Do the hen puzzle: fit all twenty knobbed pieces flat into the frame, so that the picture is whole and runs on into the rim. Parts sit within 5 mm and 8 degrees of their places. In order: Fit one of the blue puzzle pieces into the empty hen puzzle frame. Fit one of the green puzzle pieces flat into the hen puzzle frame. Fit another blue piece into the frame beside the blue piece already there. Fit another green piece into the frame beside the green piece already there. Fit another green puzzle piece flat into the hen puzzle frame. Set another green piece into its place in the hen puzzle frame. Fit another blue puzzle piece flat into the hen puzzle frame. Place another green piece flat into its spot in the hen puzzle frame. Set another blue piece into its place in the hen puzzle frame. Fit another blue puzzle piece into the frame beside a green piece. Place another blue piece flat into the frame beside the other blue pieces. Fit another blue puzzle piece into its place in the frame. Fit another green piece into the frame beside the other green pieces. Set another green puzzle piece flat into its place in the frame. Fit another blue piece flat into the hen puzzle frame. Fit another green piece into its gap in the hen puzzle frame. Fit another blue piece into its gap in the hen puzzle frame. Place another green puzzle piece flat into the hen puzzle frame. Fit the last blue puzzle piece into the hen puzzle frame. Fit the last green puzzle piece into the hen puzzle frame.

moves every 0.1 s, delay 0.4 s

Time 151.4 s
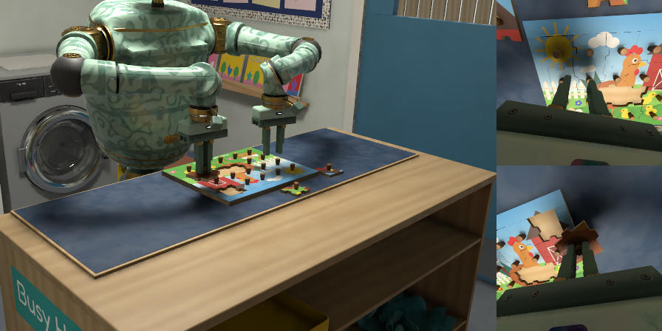C520 R479619582500600499420500440012e407561565 L524622622500600500410500456028e548564689

R521509544501510499500 L546506505499509499500
R514513531501507499500 L531510503499507499500
R507516517500504499500 L517513501
R502516507500502500500 L507513500
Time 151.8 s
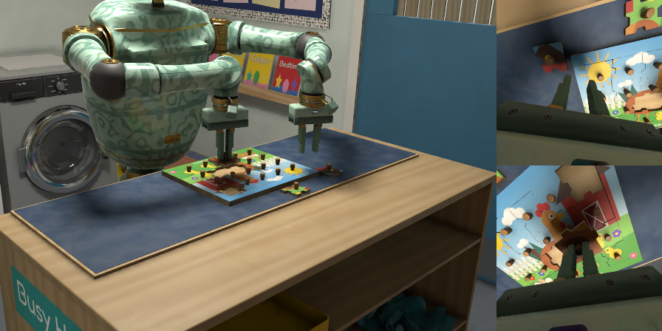C520 R492620611500600499408499460012e431565574 L552621625500600501403500474028e552560697

R500513502 L502511500
R500508500 L500507501500501500500
hold
R499502500
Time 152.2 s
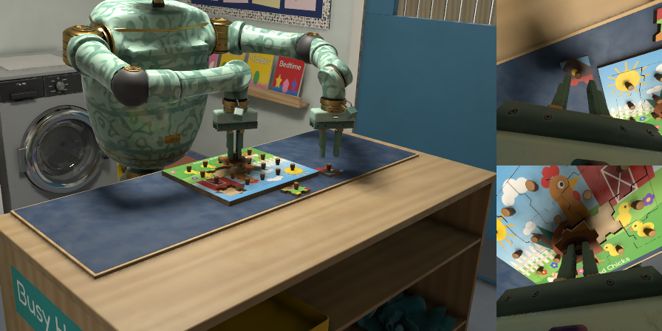C520 R496625620500600500406500466012e437569578 L561626626500600500402500480028e552561698

hold
hold
R500502501 L499506500
R499503501 L499511499
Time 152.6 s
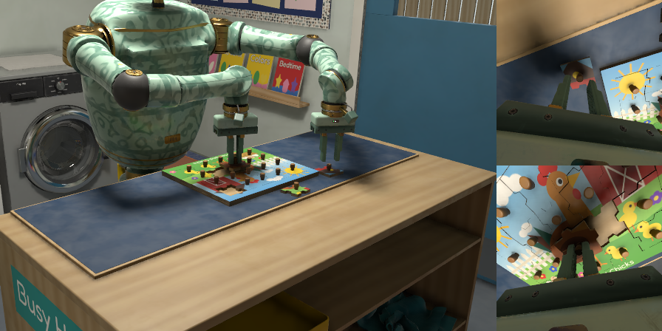C520 R496628620500600500406500467012e437571579 L561628626500600500402500481028e552563697

R499505500 L500514499
R500505500 L500514500
R500505500 L499511501
R499505501 L499506500500500500471
R499505500 L499503500
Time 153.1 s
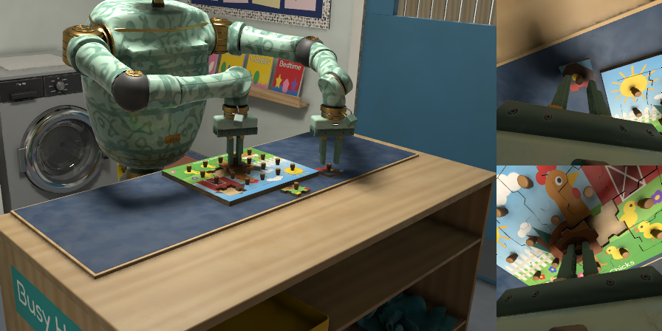C520 R496629621500600500406500467012e437572579 L561631626500600500402500481028e551565697

R500504500
hold
hold
hold
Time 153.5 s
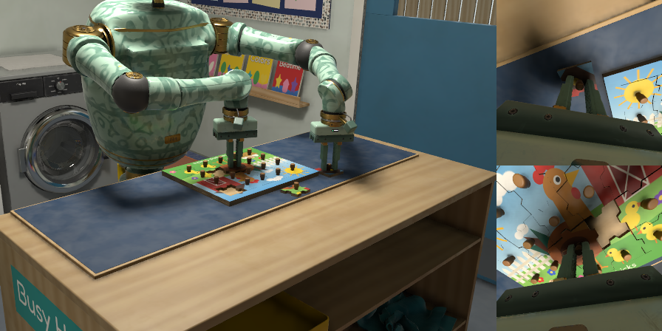C520 R496631621500600500406500467012e437573579 L561634626500600500402500481012e551566696

hold
R499502501500500500517
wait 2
R500501500
R500500500
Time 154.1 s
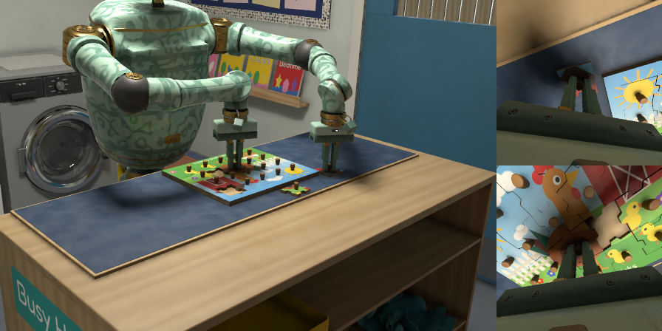C520 R496631621500600500406500467013e437573579 L561634626500600500402500481011e551566696

R500499500
R500496500 L500498501
R500491500 L500491501
R498485499 L498482499
R496479497 L496476498
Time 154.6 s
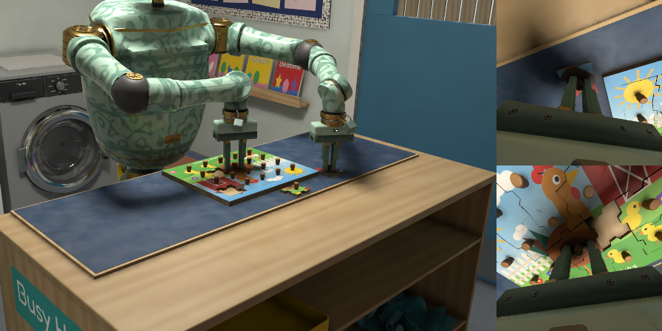C520 R496631621500600500406500467029e437573579 L561634626500600500402500481011e551566696

R490478491 L489475494
R483479480 L480479488500499500500
R472483468500500500540 L468487481
R463488459500500500540 L458495475500499500500e487502475
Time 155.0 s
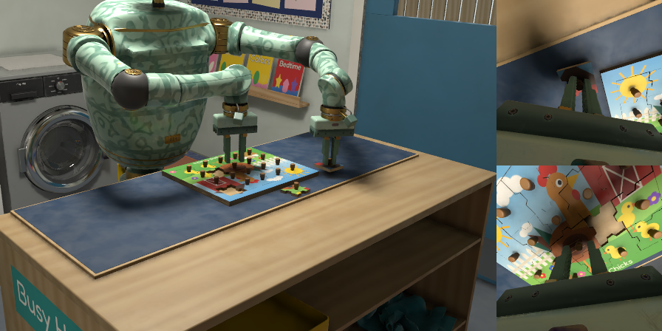C520 R495625620500600500406500467029e436569578 L561627626500600500402500481011e552562697

R458491453500500500540 L452500471500499500500
R456491450500500500540 L450502470500499500500
R455491449500500501537 L450501469
R455491449 L449501469500499500500
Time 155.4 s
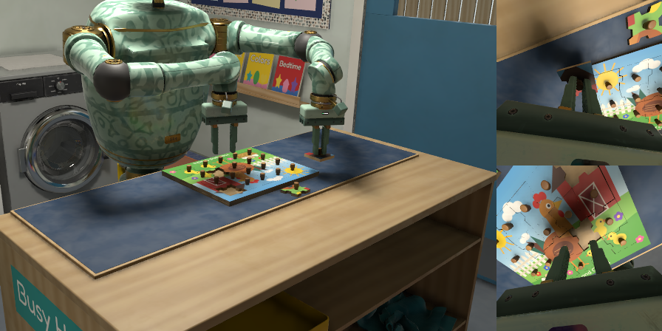C520 R485617607501600500406501467067e422564569 L548621617500600500402500480011e548560689

R455491449 L449501469
R455491448 L450501470499499500500
R455491449 L451501470499499500500
R456491451 L451501471499499500500
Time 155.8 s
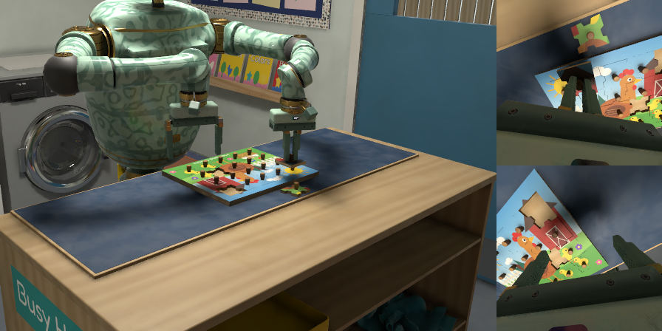C520 R467612584501600500406501467110e397559563 L527621603500600501402501478011e538561674

R460492456 L456504474499499500500
R467494464 L465509478499499500500
R478496475 L476513485
R488498486 L487516492
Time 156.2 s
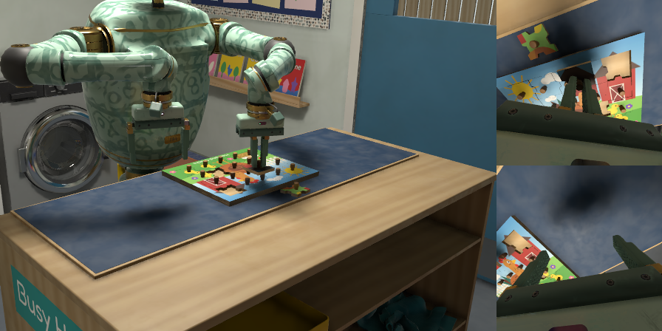C520 R449608562500600500406501466110e376556565 L506621589500600500403500477011e521561660

R495500494 L495516497
L499513499
L500508500
hold
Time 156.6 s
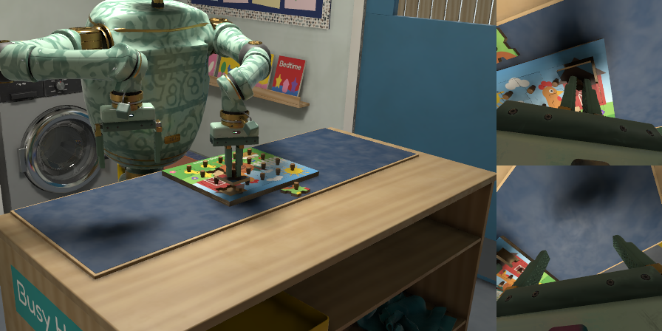C520 R439606550500600501406500467110e369555567 L495626581500600500403500476011e507564653

hold
hold
L500502501
L500503501
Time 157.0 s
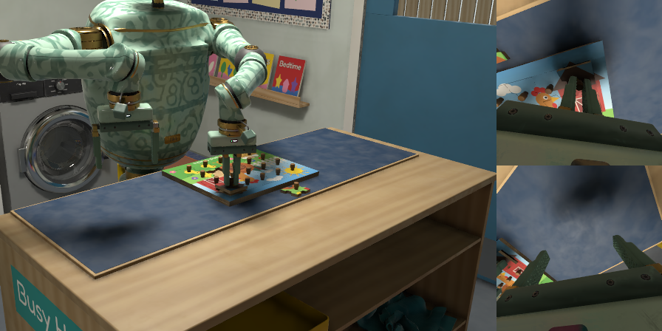C520 R438606549500600500406500467110e368555567 L495629581500600500403500476011e505566652

L500504501
L500505501
L500505500
L500505500
L500505500
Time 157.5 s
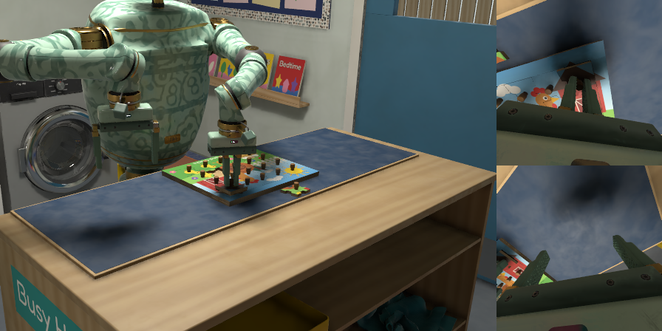C520 R439606549500600500406500467110e368555567 L495630581500600500403500476011e506566653

L500504500
hold
hold
L500501501500500500517
